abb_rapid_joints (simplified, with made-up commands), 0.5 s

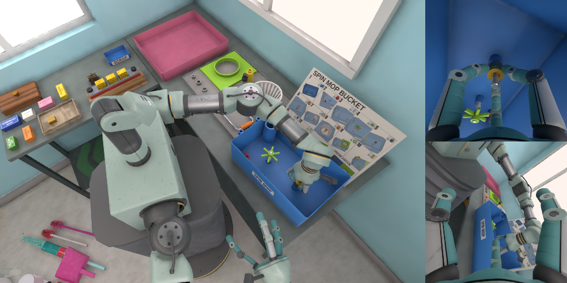R joints 78 100 -91 127 -26 75 126, 263 -251 291, -1 100 -7, 93 4 38, 142, tips 0 -82 147, 71 41 147, -71 41 147. L joints 91 -9 -103 60 -112 94 -69, 530 -118 75, 1 0 -100, -33 -94 0, 26, tips 0 20 146, 19 -11 146, -19 -11 147. Torso joints 338. Base. Camera 161 -353 984, 10 50 -86, 95 -31 -8
T_ROB_R: MoveAbsJ [78.0,100.0,-91.0,126.5,-25.7,74.6,125.8], v10, fine, tool0;
T_ROB_R: g_MoveTo 142.1;
T_ROB_R: Set_thumb [0.0,-81.8,146.7];
T_ROB_R: Set_index [70.7,40.8,146.7];
T_ROB_R: Set_middle [-70.7,40.8,146.7];
T_ROB_L: MoveAbsJ [90.8,-9.2,-102.6,60.0,-111.7,94.3,-68.9], v10, fine, tool0;
T_ROB_L: g_MoveTo 26.3;
T_ROB_L: Set_thumb [0.0,19.9,146.4];
T_ROB_L: Set_index [18.7,-11.1,146.5];
T_ROB_L: Set_middle [-18.9,-11.0,146.5];
Set_torso [338.0];
Set_base [0.0,0.0,0.0];

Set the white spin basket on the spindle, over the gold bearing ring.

T_ROB_R: MoveAbsJ [78.0,100.0,-91.0,126.7,-25.7,74.5,125.9], v10, fine, tool0;
T_ROB_L: MoveAbsJ [97.0,-5.0,-100.1,67.9,-110.9,95.6,-66.0], v100, fine, tool0;
T_ROB_L: g_MoveTo 41.5;
T_ROB_L: Set_thumb [0.0,28.5,146.5];
T_ROB_L: Set_index [25.2,-14.9,146.5];
T_ROB_L: Set_middle [-25.2,-14.4,146.5];
Set_base [0.0,-0.1,0.0];
